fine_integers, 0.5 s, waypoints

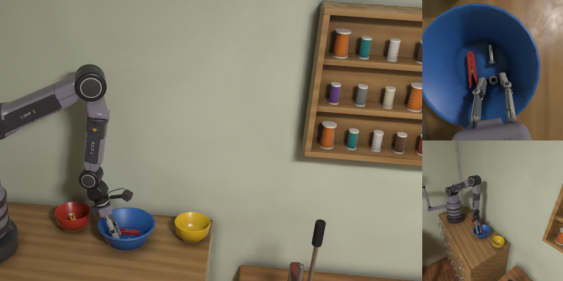R 373 88 26, 36 -4 -93, 16 -98 10, 27. Camera 715 -1311 1042, -5 90 -44, 100 8 5
37277,8808,2582,30059,2650,5477,2668

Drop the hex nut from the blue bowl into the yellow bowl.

37287,8795,2482,30058,2645,5476,0
